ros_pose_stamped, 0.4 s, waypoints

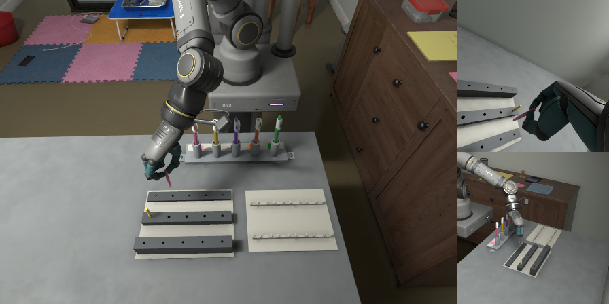R 527 -165 135, 8 -7 -99, 68 -73 10, 0, tips 15 31 90, 16 46 91, 5 37 58. Base. Camera 839 -30 602, -62 -1 -79, 0 100 -2
pose: {position: {x: 0.5272, y: -0.1647, z: 0.1354}, orientation: {x: 0.930, y: 0.365, z: 0.023, w: 0.047}}
gripper: {position: 0.0000}
thumb: {thumb_x: 0.0145, thumb_y: 0.0306, thumb_z: 0.0903}
index: {index_x: 0.0157, index_y: 0.0455, index_z: 0.0914}
middle: {middle_x: 0.0052, middle_y: 0.0368, middle_z: 0.0584}
base: {forward: 0.0000, left: 0.0000, turn_left: 0.000}

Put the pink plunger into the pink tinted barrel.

pose: {position: {x: 0.4024, y: -0.1265, z: 0.2089}, orientation: {x: 0.909, y: 0.414, z: 0.020, w: 0.046}}
thumb: {thumb_x: 0.0147, thumb_y: 0.0327, thumb_z: 0.0895}
index: {index_x: 0.0156, index_y: 0.0435, index_z: 0.0904}
middle: {middle_x: 0.0050, middle_y: 0.0367, middle_z: 0.0589}
base: {forward: 0.0001, left: 0.0000, turn_left: 0.000}
